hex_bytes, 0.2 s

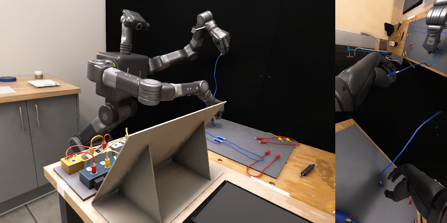R 304 376 1077, 28 95 -16, 73 -10 67, 34, tips 15 23 124, 24 71 126, 6 71 125, -10 40 66, -22 39 59. L 325 13 1221, 50 85 18, -34 0 94, 9, tips 14 -34 124, 25 -57 126, 6 -59 125, -10 -42 56, -22 -42 51. Base. Camera 1292, 3 32 95, 100 -8 0

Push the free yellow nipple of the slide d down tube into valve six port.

88A8128AA7D47F67B3BEB8068347FA8007E67FA8007EC7FA800800800800800800800800800800800800FFF800800800800800800800800800800800800800800800800800800
